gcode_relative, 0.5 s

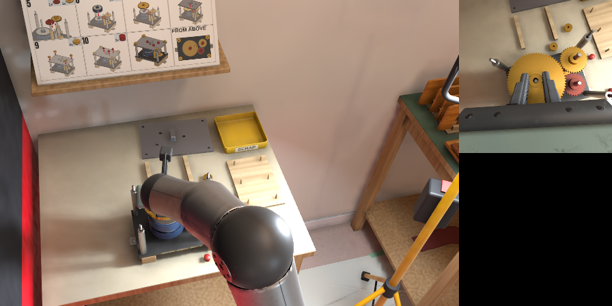R 584 -47 162, 50 -29 -82, -50 -86 0, 21. Base. Camera -40 268 1100, 52 -41 -74, -56 -82 6

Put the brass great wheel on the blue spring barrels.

G91 G1 X0.0 Y0.2 Z-12.3 A0.0 B0.0 C0.0 S0.1
